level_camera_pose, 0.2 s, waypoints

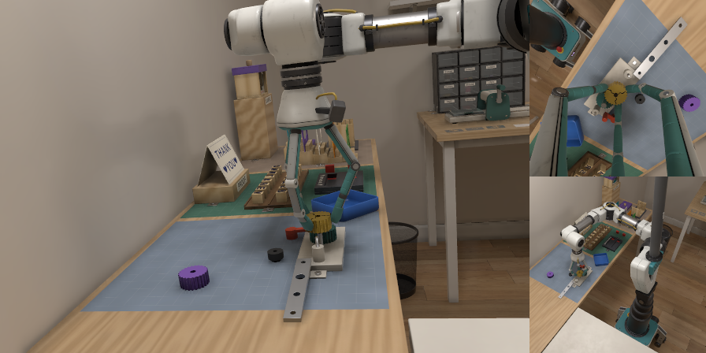R 50 246 706, 0 100 0, -100 0 3, 36, tips 0 -29 199, 19 12 200, -20 12 199. Camera 311, -3 23 97, 99 12 0
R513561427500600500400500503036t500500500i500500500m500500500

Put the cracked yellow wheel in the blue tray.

R515556432500600500400500503021t500512497i487491496m512492496
